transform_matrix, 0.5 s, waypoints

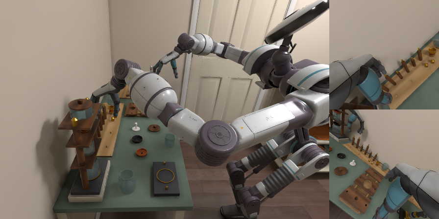R 615 -412 233, 0 -1 -100, 99 11 0, 119, tips 21 -14 152, 30 130 154, 6 130 155. L 927 19 193, -1 1 -100, -98 20 1, 65, tips 22 -15 153, 33 -100 155, 9 -100 154. Base. Camera 745 845 679, -10 -87 -49, -99 7 8
right matrix: -0.114 0.993 -0.004 0.615 0.993 0.114 -0.007 -0.412 -0.007 -0.005 -1.000 0.233; gripper: 0.119; thumb: 0.021 -0.014 0.152; index: 0.030 0.130 0.154; middle: 0.006 0.130 0.155
left matrix: -0.202 -0.979 -0.011 0.927 -0.979 0.202 0.007 0.019 -0.004 0.012 -1.000 0.193; gripper: 0.065; thumb: 0.022 -0.015 0.153; index: 0.033 -0.100 0.155; middle: 0.009 -0.100 0.154
base: 0.000 0.000 0.000

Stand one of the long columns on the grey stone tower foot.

right matrix: -0.115 0.993 -0.004 0.615 0.993 0.115 -0.006 -0.412 -0.005 -0.004 -1.000 0.233
left matrix: -0.252 -0.968 -0.001 0.990 -0.968 0.252 0.002 0.011 -0.001 0.001 -1.000 0.172; gripper: 0.035; thumb: 0.022 -0.030 0.153; index: 0.033 -0.086 0.155; middle: 0.009 -0.086 0.154
